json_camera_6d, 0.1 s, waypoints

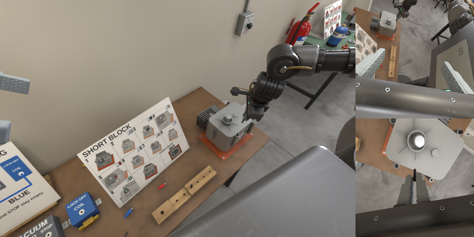R 282 -8 722, 2 45 89, 18 -88 44, 8. L -192 -18 197, 78 16 60, 47 48 -74, 110. Base. Camera 805, 0 -64 -77
{"right": {"position": [0.282, -0.008, 0.722], "rotation": [-0.983, -0.158, 0.097, 0.184, -0.880, 0.437], "gripper": 0.008}, "left": {"position": [-0.192, -0.018, 0.197], "rotation": [0.406, -0.864, -0.299, 0.473, 0.478, -0.740], "gripper": 0.110}, "base": [0.000, 0.000, 0.000]}

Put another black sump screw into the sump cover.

{"right": {"position": [0.361, -0.035, 0.768], "rotation": [-0.962, 0.214, -0.167, -0.272, -0.743, 0.612], "gripper": 0.000}, "left": {"position": [-0.193, -0.018, 0.198], "rotation": [0.406, -0.864, -0.299, 0.473, 0.478, -0.740], "gripper": 0.110}, "base": [0.000, 0.000, 0.000]}
